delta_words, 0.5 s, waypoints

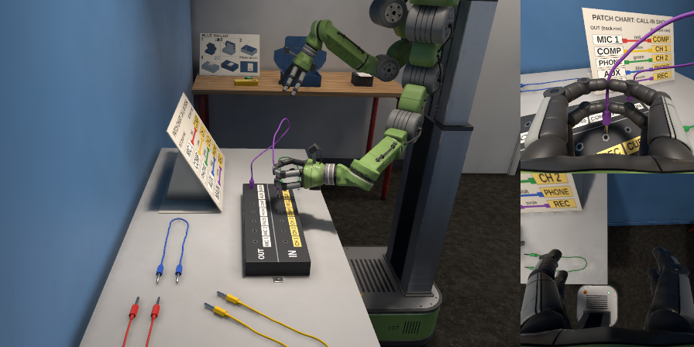R 119 420 1697, -49 87 -7, -7 5 100, 126, tips 18 -74 147, 18 74 147, -18 74 147, -18 -74 147. L 56 534 1135, -95 14 29, 29 -2 96, 0, tips 18 8 132, 18 -7 132, -18 -9 130, -18 9 130. Base. Camera 678, 1 43 90, 100 -3 0

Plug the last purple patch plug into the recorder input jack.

R right 0t500500500i500500500m500500500r500500500 L right 1 down 23 tipaway 0t500494496i500509494m500506496r500494497
